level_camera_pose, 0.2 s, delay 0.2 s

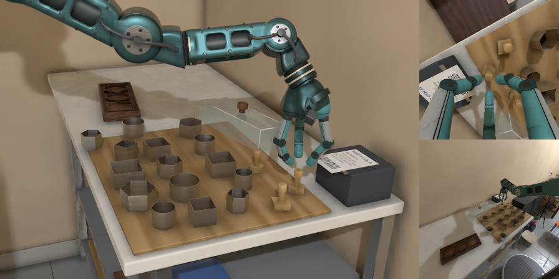R 193 451 944, 0 100 0, -83 0 55, 30, tips 0 -23 152, 20 12 152, -20 12 152. Camera 541, 1 40 91, 100 -2 0
R548613486500600500417500555030t500500500i500500500m500500500

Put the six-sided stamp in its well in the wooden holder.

R548617486500600500417500556023t500505500i497498500m503498500
